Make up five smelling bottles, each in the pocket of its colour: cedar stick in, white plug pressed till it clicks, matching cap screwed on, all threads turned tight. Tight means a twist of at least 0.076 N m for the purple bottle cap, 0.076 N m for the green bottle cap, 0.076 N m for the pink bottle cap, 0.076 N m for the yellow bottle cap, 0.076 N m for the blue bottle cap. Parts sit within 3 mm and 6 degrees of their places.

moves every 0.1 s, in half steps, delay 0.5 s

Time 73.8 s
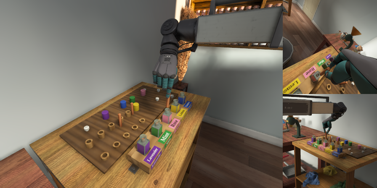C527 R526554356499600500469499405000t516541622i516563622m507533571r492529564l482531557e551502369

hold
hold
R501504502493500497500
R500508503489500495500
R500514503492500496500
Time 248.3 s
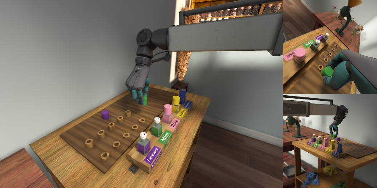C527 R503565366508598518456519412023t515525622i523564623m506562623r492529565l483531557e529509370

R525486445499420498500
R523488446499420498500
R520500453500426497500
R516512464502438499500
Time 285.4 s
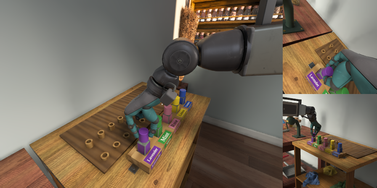C527 R502567321512599490416515551023t514525622i524564623m506563622r492529564l483531557e545510308

R503502500500610497500
R502502499500610497500t503513497i499492499
R502502499500610497500
R502502499499608496500
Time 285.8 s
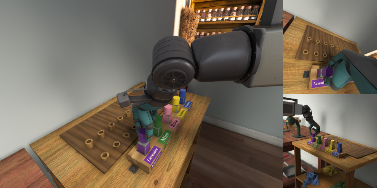C527 R502567321502599485470515594023t514525622i524564623m506563622r492529564l483531557e537510301

R500502497499608496500
R499502498499610498500
R497502500499600498500
R498502501498558497500
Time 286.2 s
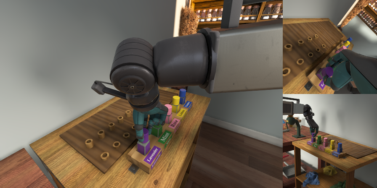C527 R502567321489599489558516580023t514525622i524564623m506563622r492529564l483531557e518511301

R500502503498520497500
hold
hold
R500502503500498500500t502509498i499495499m500497499r500500499
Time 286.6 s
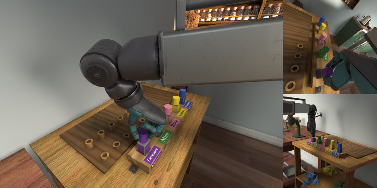C527 R502567320484599500598516513023t515525622i524564623m506563622r492529564l483531557e508511311

R500502503500496500500t501503500i500498500m500499500
Rt500499500i500501500m500501500r499500500
Rr499500500
R500502503498496501500t500499500i500501500m500501500r500500499
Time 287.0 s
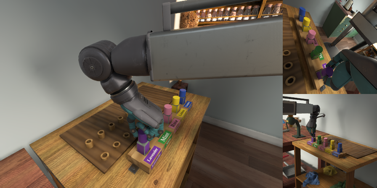C527 R502567320485599502599515496023t515525622i524563623m506563622r492529564l483531557e506511313

R500500503498486501500i500501500m500501500r500500499
R499500506500450500500t500497500i500504500m500504500
R500500507500410500500t500494499i500510499m500510500r500500503l500500502
R499500506498392501500i500512499m500510500l500499506
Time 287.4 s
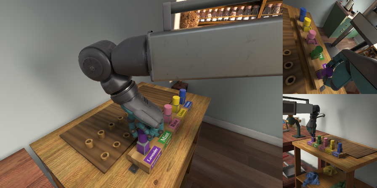C527 R502567320485599502599515497026t514523622i524565623m506564622r492529565l483531557e507511313

R499498506498388501500t501497500i500507499r500502509l500500509
R499498506501388502500l500500508
R501498504501388502500t500501500r499501505l500502508
R498498504501388502500r499501503
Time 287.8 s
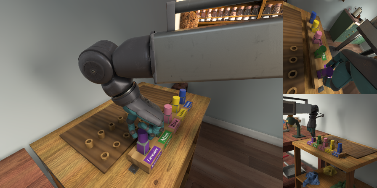C527 R502568321485599496593515533033t514521622i524569624m506568623r492529565l483531557e509511307

R497500502500388503500t500501500r499501503
R498500501500388503500r500501502l500501502
R498498501500388503500l500501502
R498498501500388503500l500500502
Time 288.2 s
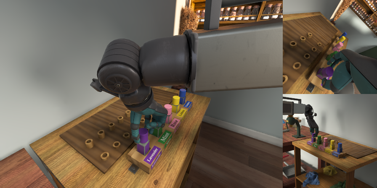C527 R502567321494599486538516591043t515518622i524576623m506575623r492530574l483531566e523511300

R498500501500388503500
R497500500498388501500
R497498500498388501500
R498498501498388504500
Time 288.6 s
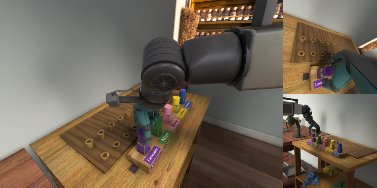C527 R502567321506599485458516589042t515519622i524576623m506575623r491532578l482532569e538510302

R500498500497386502500
R499498498497386502500
R499498498497388502500
R500498500497388502500
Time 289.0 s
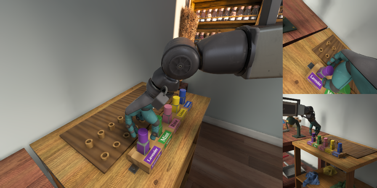C527 R502567321516599495406516529042t515519622i524576623m506575623r491532578l482532570e545510313

R501498502498388501500
R503498500497388500500
R503498500497388500500
R503498500497388500500
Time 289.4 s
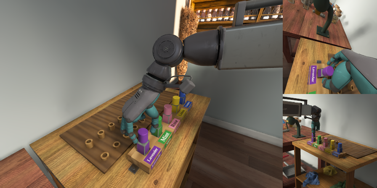C527 R502567320514599508416516449042t515519622i524576623m506575623r491532578l482532570e540510326

R504498502499388498500
R502498503499388498500
R502498503500388500500
R502498503500388500500
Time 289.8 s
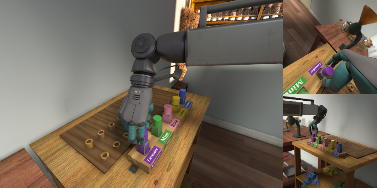C527 R502567321505599515472516405042t515519622i524576623m506575623r491532578l482532570e529510332

R502498503499396498500
R501498502499436498500
R501500502500476497500
hold
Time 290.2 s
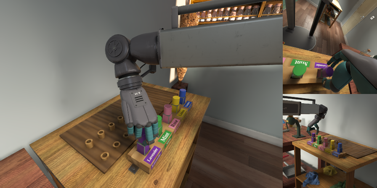C527 R502567321492599513551516416042t515519622i524576623m506575623r491532578l482532570e514510330

hold
R498500501500506500500t500501500i500499500m501499500
R498500501500510500500t500505500i500496500m501496500
R500500503500510500500
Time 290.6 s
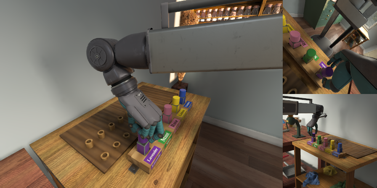C527 R502566321485599506590516459042t515519622i524576623m506575623r491532578l482532570e507510320

R501500502500506500500t500504500m500496500
R501500502500504500500t500504500i500497500m500496500
R500500503500508500500t500504500m500496500
R500500503500516500500t500504500i500497500m500496500
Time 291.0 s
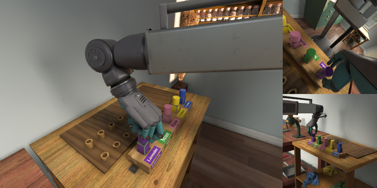C527 R502567320486599507589515457040t515520622i524575623m506574623r491532578l482532570e507511320

R500500500498528501500t500504500i500497500m500496500
R498500501500562500500t500499500m500498500
R498500501500598500500i500497500m500501500
R498500501500614500500
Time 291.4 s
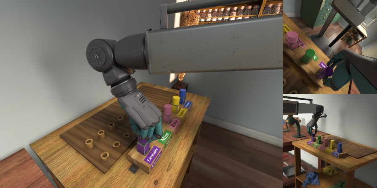C527 R502567320487599508586515452030t515525622i524571623m507569623r491532578l482532570e507511321

R498500501500616500500i500497500
R497500502498616501500t500503499i500501500m500499500
R497500502500618503500t501508498i499499500m499496499r500499498l501500499
R498500504501618502500t501512497i499497499m499494498r500499496l502499496
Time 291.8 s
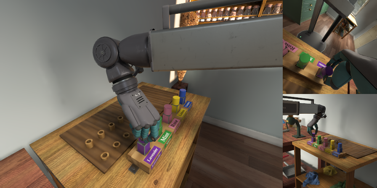C527 R502567320492599513556516419027t515525622i524568623m507567623r491532578l482532570e511511327

R498500504500618500500t501512497i499495499m499494498
R498500504501616502500m500493498r500499496l502499496
R498500504501616502500r500499496l502499496
R499500506501616502500r500499496l501499496
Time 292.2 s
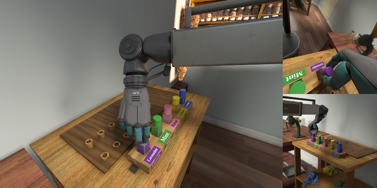C527 R501567320505599515474516405026t515527621i524567623m507568623r491531578l482532570e526511332

R500500507503618500500r500499496l501499496
R502500506503618500500t500510497r500499496l501500497
R504500505503616500500r500499496l501500497
R504500505503616500500r500499496
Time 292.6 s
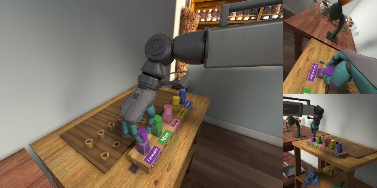C527 R501567320515599505410516459023t515528621i524566623m506567623r492530574l483531565e541510325

R502500506503618500500
R501500504503618498500r500500496l500501499
R502500503503616498500
R502500503502618499500
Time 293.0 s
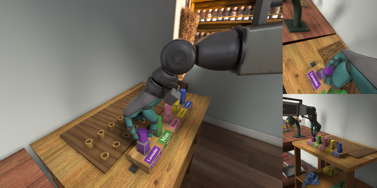C527 R501567321514599493407516533023t515528621i524566623m506567623r492529570l484530561e545510314

R504500502502618499500r500500497l500501499
R503498500500618497500
R502498499499616496500
R502500499499616496500
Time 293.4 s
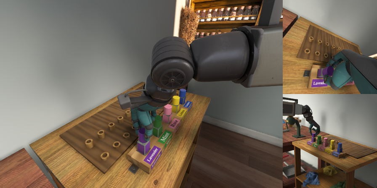C527 R502567321502599484476516596023t515528621i524566623m506567623r492529567l484530558e535510300

R502500499500618497500
R500500500500618497500
R500500500498608497500
R500498500498568497500
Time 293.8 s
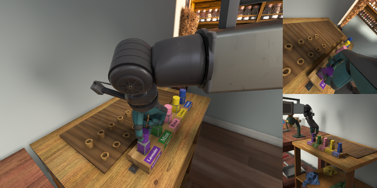C527 R502567321489599488559516579023t515528621i524566623m506567623r492529565l483531556e519511300

R500498500499524498500
hold
hold
hold
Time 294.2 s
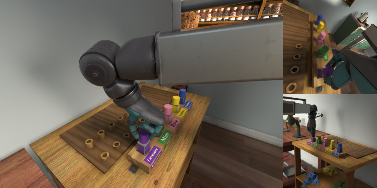C527 R502568321484599500598516507023t515528621i524566623m506567623r492529565l483531556e507511311

hold
R501498504
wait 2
Rt499510497r500500498
hold
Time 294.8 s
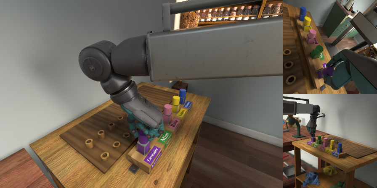C527 R502568320485599501599515496023t515528621i524566623m506567623r492529565l483531556e506511313

hold
Rt500507498i500497499m500495498
Rt500502500i500499500m500498500r499500500
R501500502500498500500t501500500i500501500m500501500r500500501
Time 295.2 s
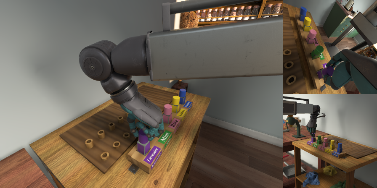C527 R502567321485599501599515496023t515528621i524566623m506567623r492529565l483531556e507511313

Rt501499500
R500500503500496500500i500501500m500501500
R500498503500488500500t500499500i500501500m500501500r500500499
R501498504498450501500t500497500i500503500m500503500
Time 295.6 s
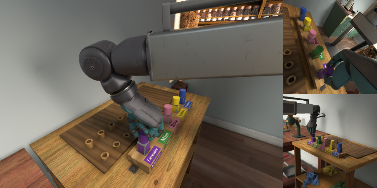C527 R502567321485599501599515496023t514528621i524566622m506567623r492529564l483531556e507511313

R501500504498410501500t500493500i500507500m500507500r500500503l500499504
R501500504500392500500r499501506l499500505
R501500504500390500500i500505500l499500509
R498500504500388503500l500500505
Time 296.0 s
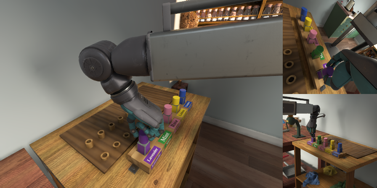C527 R502568321485599501599515498027t514527622i524568623m506569623r492529565l483531556e507511313

R498500504500388503500t501499500r500501503l501500506
R498500504501388502500r500501503l500501505
R498500504501388502500r500501503
R498500501500388503500r500501503
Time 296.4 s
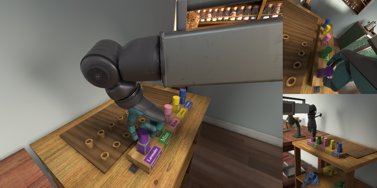C527 R502567321488599491579516560039t514521622i524574623m506575623r492529569l482531560e515511302

R498500501500388503500r500501503l500501502
R497500500498388501500l500501502
R497500500498388501500l500501502
R498498501498388504500
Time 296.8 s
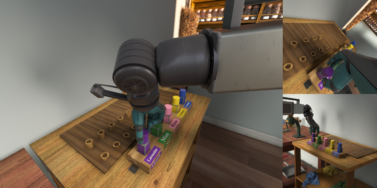C527 R502567321497599484518516597041t515520622i524576623m506576623r492530574l482531566e526511299

R498498501498388504500
R499500498497388502500
R499500498497388502500
R500498500497388502500
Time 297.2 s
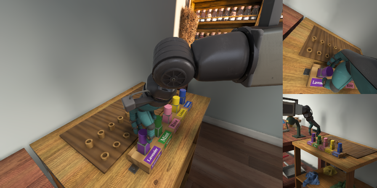C527 R502567321510599487440516578041t515519622i524576623m506576623r492531577l482532569e541510304

R500498500497388502500
R500498500497388502500
R500500500497388500500
R503500500497388500500
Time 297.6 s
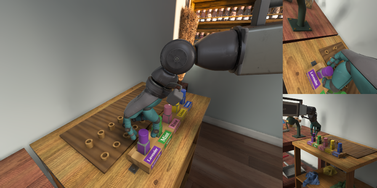C527 R502567321516599500401516498041t515519622i524576623m506576623r492532578l482532570e544510320

R503498500497388500500
R503498500497388500500
R501498502499388498500
R502498503499388498500
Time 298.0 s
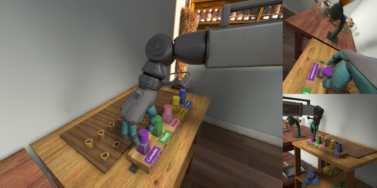C527 R502567321510599512436516425041t515519622i524576623m506576623r492532578l482532570e533511330

R502500503499388498500
R502500503499388498500
R502498503499396498500
R502498503499436498500
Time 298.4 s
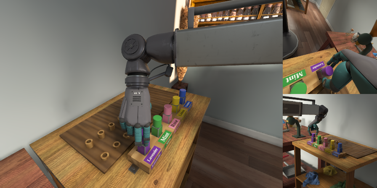C527 R502567320498599516513516402041t515519622i524576623m506576623r492532578l482532570e517511331

R501500502500476497500
hold
R501500502500500500500
R501500502500502500500t500501500m500498499
